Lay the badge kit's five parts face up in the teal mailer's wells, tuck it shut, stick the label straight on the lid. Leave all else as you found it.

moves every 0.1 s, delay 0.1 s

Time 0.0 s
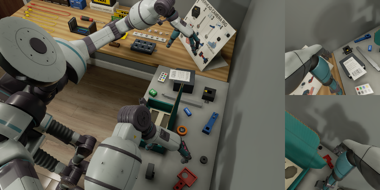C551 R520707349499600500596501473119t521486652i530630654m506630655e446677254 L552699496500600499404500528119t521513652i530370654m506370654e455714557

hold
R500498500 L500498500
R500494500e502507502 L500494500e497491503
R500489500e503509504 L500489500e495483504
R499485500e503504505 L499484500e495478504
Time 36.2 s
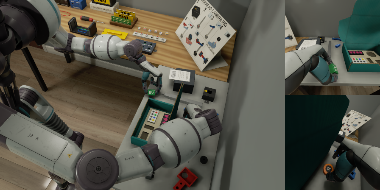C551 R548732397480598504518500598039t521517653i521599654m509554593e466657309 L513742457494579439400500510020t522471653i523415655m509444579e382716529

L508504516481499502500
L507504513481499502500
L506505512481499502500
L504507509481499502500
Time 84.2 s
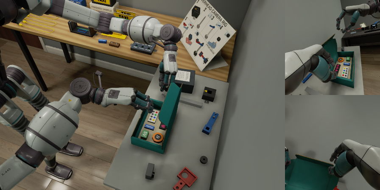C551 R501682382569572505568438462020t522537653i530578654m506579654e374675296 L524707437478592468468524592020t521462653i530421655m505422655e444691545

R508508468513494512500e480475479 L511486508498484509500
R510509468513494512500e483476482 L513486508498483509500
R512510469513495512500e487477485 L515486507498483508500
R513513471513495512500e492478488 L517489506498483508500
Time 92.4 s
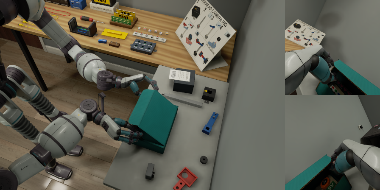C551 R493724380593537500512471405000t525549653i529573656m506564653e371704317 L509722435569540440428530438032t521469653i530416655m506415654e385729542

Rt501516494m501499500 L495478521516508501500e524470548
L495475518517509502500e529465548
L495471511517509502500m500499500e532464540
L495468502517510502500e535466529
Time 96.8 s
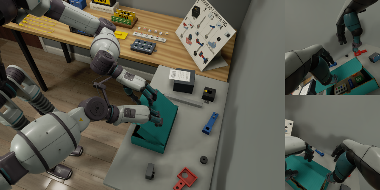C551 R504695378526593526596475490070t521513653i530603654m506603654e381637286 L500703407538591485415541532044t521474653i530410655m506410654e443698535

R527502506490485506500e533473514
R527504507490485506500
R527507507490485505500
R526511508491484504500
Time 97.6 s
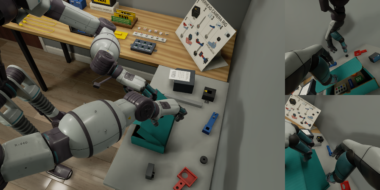C551 R525704384505599509591492541070t521513653i530603654m506603654e409624303 L500703407538591485415541532044t521474653i530410655m506410654e443698535

R520523508498482502500
R519524508499483502500 Lt500500501
R518524508501483503500
R517526508502483503500
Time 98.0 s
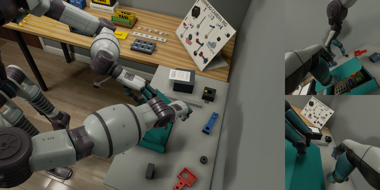C551 R534714388499600509577496563070t521513653i530603654m506603654e418635313 L500703407538591485415541532044t521474653i530410655m506410654e443698535

R515528508502483504500
R513528509502483505500 Lt500501500
R510528510502483505500e525524543
R507529510501483505500e525519546
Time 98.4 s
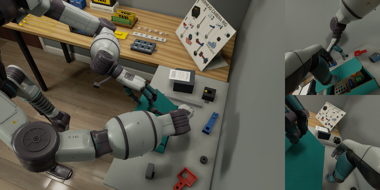C551 R539726392489599511559497581070t521513653i530603654m506603654e428649329 L500703407538591485415541532044t521474653i530410655m506410654e443698535

R502527508499485505500
R496525508498488505500
R492520505498493503500
R491515504498497501500
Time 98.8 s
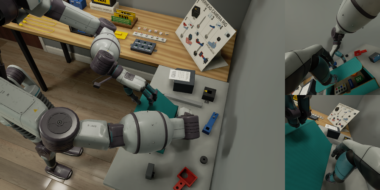C551 R538736395481598508544501590070t521513653i530603654m506603654e434655344 L500703407538591485415541532044t521474653i530410655m506410654e443698535

R494508501
hold
hold
Rt501500500
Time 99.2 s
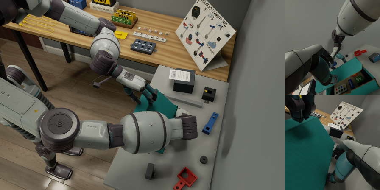C551 R536738395481598507543502590070t520513653i530603654m506603654e434656343 L500703407538591485415541532044t521474653i530410655m506410654e443698535

hold
Rt502500500
L500501499
Rt502500501i501500501 L501505498501501500500
L501511498501502500500
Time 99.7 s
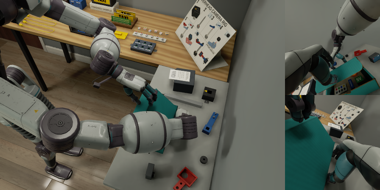C551 R536738395481598507543502590070t521513653i530603654m506603654e434656343 L500703407538591485415541532044t521475653i530410655m506410654e443698534

L501517499
Rt502500500 L501521500
Rt502499500i500501500 L503520499499500499500e494505503
Rt501503499i500499499m500499500 L505517498499500498500e496503502
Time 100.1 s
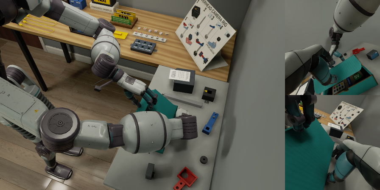C551 R536738395481598507543502590070t521513654i530603655m506603654e434656343 L500711406538592486415540534044t521474653i530410655m506410654e441700536

Rt501507499i500496499m500498500 L507514498499500498500
Rt501508499 L507512497499500498500
Rt501504500 L506512498499500497500t501499500
Rt501500500i500499500 L504513499498500496500t501498500
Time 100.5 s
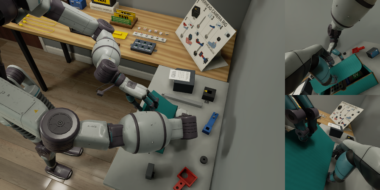C551 R536738395481598507543502590063t521518653i530601654m506601654e434656343 L503716405540591485416543534046t521477653i530410655m506410654e439702536

Rt501498500m500501500 L500515500498500495500t501497500
Rt501497500 L497516501498500494500t501496500
Ri500501500 L496517502498500494500
L497514502498500496500t501496500
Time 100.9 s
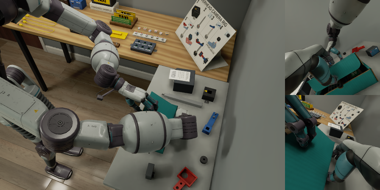C551 R536738396481598507543502590064t521517653i530601654m506602654e434656343 L502722405546587482419549533046t521476653i530410655m506410654e434706538

Rt501497500m500501500
Lt501495499
R500501500
Rt501498501 Lt501494499
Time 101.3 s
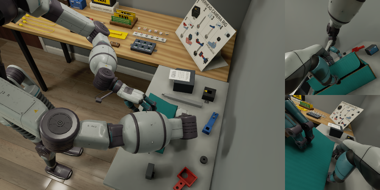C551 R536738395481598507543502590066t521515652i529602654m506603654e434656343 L501724406548586481420551532047t522477653i530409655m506409654e432707539

L503503499500499501500i500501499e504497498
L505504499502498506500t500493499e510495494
L507504498504499510500t500495500
L507505498504499512500t500494499i500502500m500502500
L505504498504500510500t500492499i500503500m500503500
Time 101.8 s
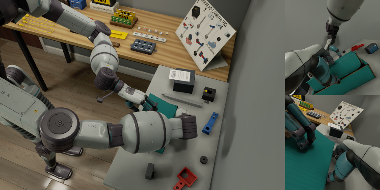C551 R536738396481598507543502590067t520515653i529602654m506603654e434656343 L502725405540590485416543533049t521478654i530410654m506408654e436704536

Li500503500
hold
L502503500
hold
hold
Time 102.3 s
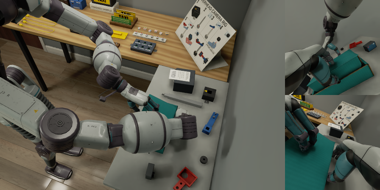C551 R536738395481598507543502590067t520515653i529602654m506603654e434656343 L503725405535593487414537534048t521478654i530411654m506409654e438704535

L500504501500499502500
L499504501
L498504501501500503500
L496503501t500495500m500502500
L494503500500500500500t500499500i500501500m500501500
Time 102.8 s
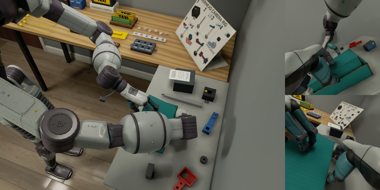C551 R536738395481598507543502590067t520515653i529602654m506603654e434656343 L502726406533594488413535534049t521478653i530410654m506407655e438704535

Rt501499500 L493504499t500501500i500501500
L495503498t500502500i500500499m500501499
Rt501499500 Li500500499m500501499
Rt501498500i500501501 L499501499
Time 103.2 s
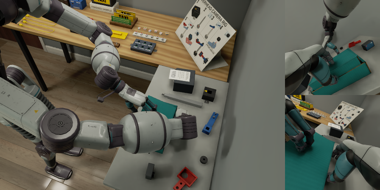C551 R536738396481598507543502590068t521514653i530602654m506603654e434656343 L500727405534593488413536533050t521479654i530409654m505406655e436705535

Li500500501
Ri500501500 L498502500500500500500t500503500i500497501m500498500
L494506501499500499500
L492510502499500499500i500497500m501498500
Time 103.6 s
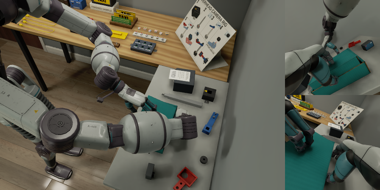C551 R536738395481598507543502590070t521513653i530603655m506603654e434656343 L499727406535593487413537533056t521481654i530406655m505403655e435706535

L492512502499500499500
L495512502500500498500
L496513501i500502500e496501504
L498512501m500503500
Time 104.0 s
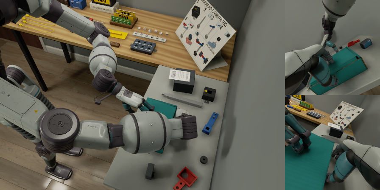C551 R536738395481598507543502590070t521512653i530603654m506603654e434656343 L497732406537592487414540533059t521482654i530404655m506401655e432707537

L499507500m500504500
Li500503499m500504499
Lm500505499
Li500503499
R501497499t500503500i500497500m500498500 L500499501
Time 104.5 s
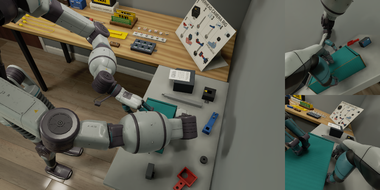C551 R536738396481598507543502590070t522512653i530603654m506603654e434656343 L496733406538592486414540533057t521482654i530406654m506403654e432707537

R504489498t500506500i500494500m500494500 L500492501
R504478494500499498500t500510500i500490500m500491500 L501487504500500500500t500497500i500501501
R499467488499498495500t500511500i500489500m500489500e492480473 L503487512499500498500t500493499i500503501m500504500
R489462480497497492500t500511500i500489500m500489500e482475455 L505491525498499496500t500490500i500506501m500507501
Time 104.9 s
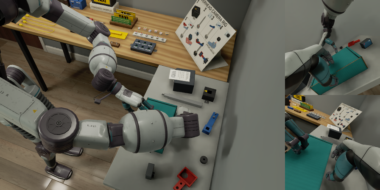C551 R537730393484599506542502591053t522521653i530594655m506594654e433651338 L497729409538591486415541533052t521480654i530408654m506406654e432706539

R476462474496496489500t500510500i500489500m500489500e470476443 L508491537498498493500t500489499i500510500m500509500
R469467474497496490500t500509500i500489500m500489500e464480444 L511489546497497490500t500489500i500511500m500511500
R473476479498497492500t500510500i500495500m500494500e469486457 L513490549497497489500t500489500i500505500m500511500
R481488487499498495500t500504500i500495500m500496500e479493473 L515494550497497489500t500491500i500505500m500505500
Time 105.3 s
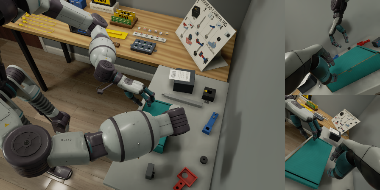C551 R527716382499600500538501593029t522532654i530582655m506581654e420642316 L502725427550585484420553528027t521467653i530419655m506419654e426700557

R492495494t500504500i500497500m500497500 L519496550497497489500t500498500i500504500m500504500
Rt500500499i500499500m500499500 L521496549497497489500i500501500m499500500e480482536
Rt500506499i500496499m500498500 L521498548497497490500t500497499i500503499m500503499e482482532
Rt499502500i500499500 L522498548497497489500t500501500i500501500m500501500e482484529
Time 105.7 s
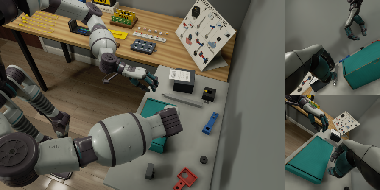C551 R525715381500600499537500593023t522536653i530579654m506579654e417641313 L511723448563575483428566521021t521463653i530422654m506422654e417693573

Rt500504499i500497499 L522498547497496489500t501500500i500501500e482485525
Rt500498500i500501500 L521497547497497489500t501495499i500504499m500501500e483486522
Rt500499500 L521496547497497489500t501488497i500508498m500504499e483487520
Rt500499501 L517501543498497491500t501486496i500508497m500505498e485490516
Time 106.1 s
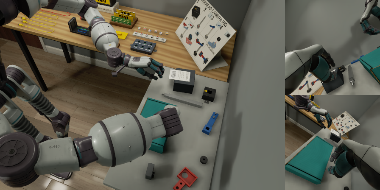C551 R525715381500600500537500593020t522538653i529578654m506578654e417641313 L521721468575564483438577515013t522458652i530426653m506424654e410686583

Ri500500501 L514500533498497493500t499503501i500496501m500499500e490493510
L509501521499498495500i500493502m500497501
L503502509
hold
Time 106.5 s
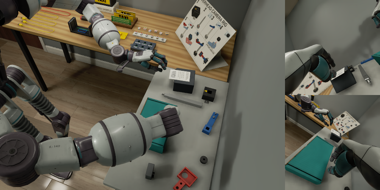C551 R525715381500600500537500593020t522538653i529578655m506578654e417641313 L525721479580558483444582512016t521460653i530423654m506423654e407684587

hold
hold
L503509501499500495500t500499500
L507518501497500490500t501496499i500503499m500501499
